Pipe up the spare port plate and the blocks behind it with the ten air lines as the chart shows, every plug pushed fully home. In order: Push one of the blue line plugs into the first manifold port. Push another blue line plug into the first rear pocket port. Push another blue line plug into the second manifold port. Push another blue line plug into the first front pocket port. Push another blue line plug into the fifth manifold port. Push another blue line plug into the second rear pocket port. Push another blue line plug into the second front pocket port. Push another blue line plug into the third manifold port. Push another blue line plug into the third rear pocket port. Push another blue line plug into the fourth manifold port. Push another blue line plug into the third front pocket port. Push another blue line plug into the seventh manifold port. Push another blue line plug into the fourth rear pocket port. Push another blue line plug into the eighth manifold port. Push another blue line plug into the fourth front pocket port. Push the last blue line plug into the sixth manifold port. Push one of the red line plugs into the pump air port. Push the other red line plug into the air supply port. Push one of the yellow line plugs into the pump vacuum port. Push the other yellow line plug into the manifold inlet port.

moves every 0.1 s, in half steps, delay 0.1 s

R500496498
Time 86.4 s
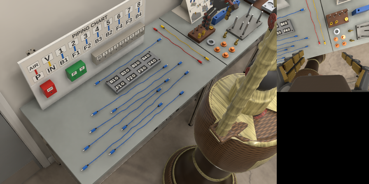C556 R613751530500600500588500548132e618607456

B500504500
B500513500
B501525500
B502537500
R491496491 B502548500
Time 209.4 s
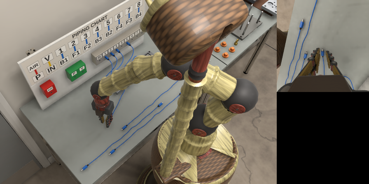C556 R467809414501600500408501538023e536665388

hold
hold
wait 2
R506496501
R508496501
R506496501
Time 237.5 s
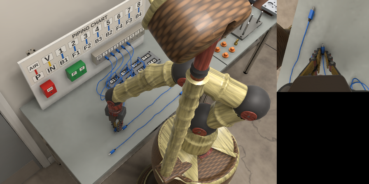C556 R481820413500600500407500536014e545673386

hold
hold
hold
hold
hold
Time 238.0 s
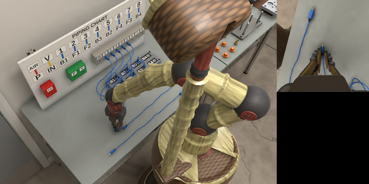C556 R481820413500600500407500536013e545673386

R502492500
R502482500
R504462502500506500500
R505442506500512500500
R507418515500520500500
R510402521500528500500
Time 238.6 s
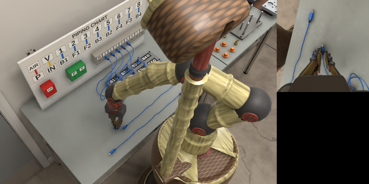C556 R481813413499600500408499540013e549669385

R512388529498538498500
R513384533498544498500
R515386541500546498500
R518398548500548498500
R523420564500548498500
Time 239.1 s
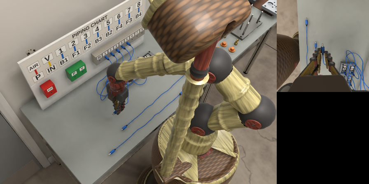C556 R484785421499600500427499569013e562658380

R529444581500548498500
R536468597500548498500
R539484610500548498500
R540492618502546498500
R542494620502546498500
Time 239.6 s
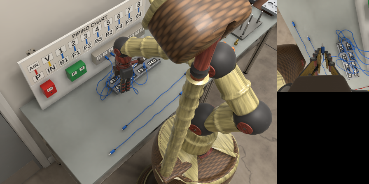C556 R492772447499600499467501594013e560655385

R542494618502548498500
R542496616504548498500
R542494616504546498500
R544494616502546498500
R542494618502548500500
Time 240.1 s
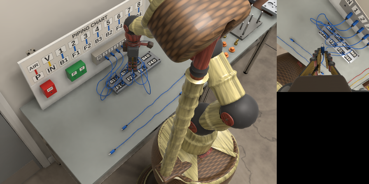C556 R503771478500600499509501600013e554656401

R542496618504548500500
R542496618504548498500
R542496616502546498500
R540496616502546498500
R541498612502546500500
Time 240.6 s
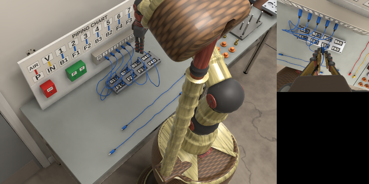C556 R514771508500600499550501586013e551662422

R532506599504538500500
R521516580504530500500
R507530557502520498500
R497540536502510498500
R490544521
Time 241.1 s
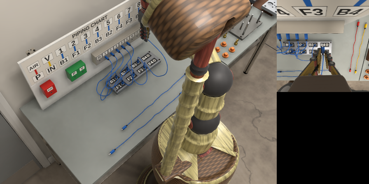C556 R520776530500600499572501569013e549670437

R487538513
R489528507
R494516503
R500506502
hold
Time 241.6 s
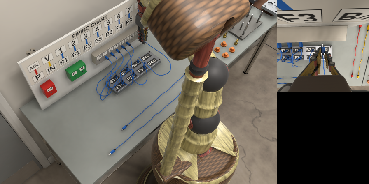C556 R517784534500600500573500569013e547674441

hold
hold
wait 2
R498496496
hold
hold
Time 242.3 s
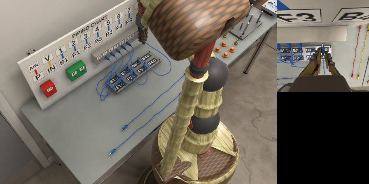C556 R517784533500600500573500569013e547674441

hold
R498498502500502500500
R496496506
R491496509500502500500
R489496511
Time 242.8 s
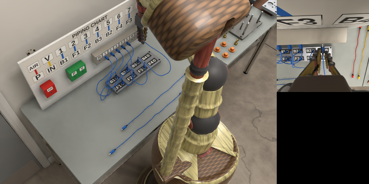C556 R516784535500600500573500568013e547675442

R489496511
R489494511
R489494513502500502500
R487492515504500502500
R487492513
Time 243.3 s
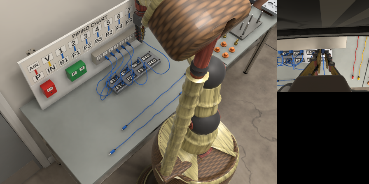C556 R513784537501600499573500568013e545677445

R487492513506502504500
R489492511
R493492507
R498494502504500502500
R502496498502500500500
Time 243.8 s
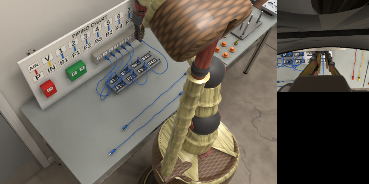C556 R513784538500600500574500568013e545677445

hold
R502496496
hold
hold
hold
hold
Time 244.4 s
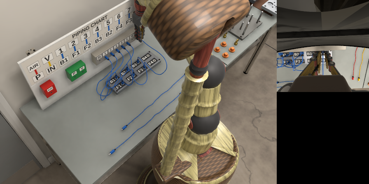C556 R513784538500600500574500568013e545676444

R504494496
hold
hold
R504494496500500500510
hold
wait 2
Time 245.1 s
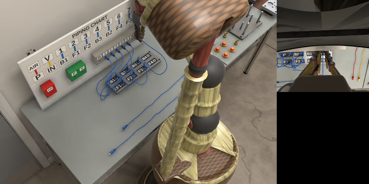C556 R513784538500600500574500568013e545676444

hold
hold
hold
hold
R500494498
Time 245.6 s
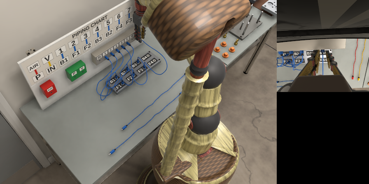C556 R513784538500600500574500568023e545676444

R504482494
R511466487
R522448478
R535442467500506500500
R550444458500514500500
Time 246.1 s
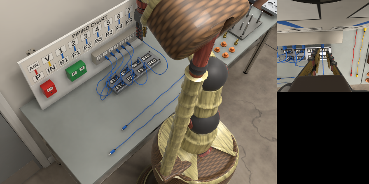C556 R517775534500600501575500566023e548669438

R564464455500528500500
R572488458500544500500
R577514462500558498500
R581530469500568498500
R583536471500572498500
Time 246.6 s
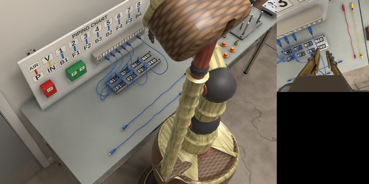C556 R534773524500600502594499535023e555663429

R583536469502572498500
R583536467502572500500
R581536467502572500500
R581536469502572498500
R581538469502570498500
